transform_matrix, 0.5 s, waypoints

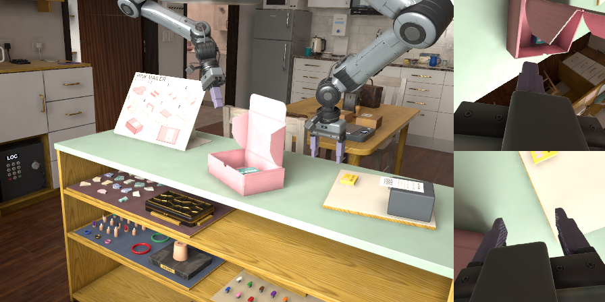R 305 -226 122, 20 4 -98, 15 -99 -1, 72. L 208 176 225, -13 -52 -85, -20 -82 53, 0. Base. Camera -761 -889 509, 66 69 -30, 73 -68 4
right matrix: 0.967 0.155 0.204 0.305 0.150 -0.988 0.038 -0.226 0.208 -0.006 -0.978 0.122; gripper: 0.072
left matrix: 0.971 -0.205 -0.126 0.208 -0.240 -0.821 -0.518 0.176 0.003 0.533 -0.846 0.225; gripper: 0.000
base: 0.000 0.000 0.000

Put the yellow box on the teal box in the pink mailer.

right matrix: 0.923 0.331 0.198 0.420 0.323 -0.944 0.071 -0.247 0.210 -0.001 -0.978 0.074
left matrix: 0.971 -0.205 -0.126 0.209 -0.240 -0.821 -0.518 0.176 0.003 0.533 -0.846 0.225
